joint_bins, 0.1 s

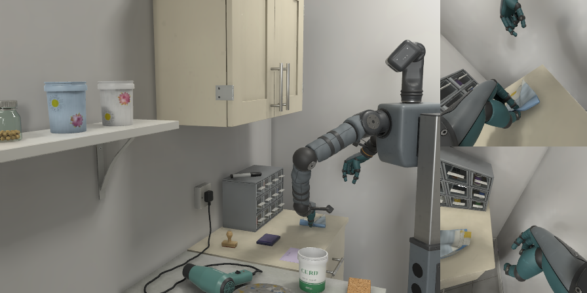R joints 53 27 -75 124 26 -87 79, 380 26 173, -3 17 -99, 98 18 0, 20, tips 15 22 125, 15 71 125, 6 43 74, -10 40 66, -22 39 60. L joints -17 70 -42 96 37 26 8, 322 248 21, 38 -28 -88, -71 52 -47, 0, tips 14 -35 125, 17 -50 125, 7 -45 63, -10 -43 56, -22 -42 51. Torso joints 816. Camera -1285 1165 621, 94 -30 -15, -31 -95 -1

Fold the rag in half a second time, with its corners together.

128 128 128 128 128 128 128 57 128 127 129 128 129 128 128 128 128 128 128 128 128 128 128 128 128 128 128 128 128 128 0 128 133 129 128 121 130 128 128 130 128 128 130 128 128 128 128
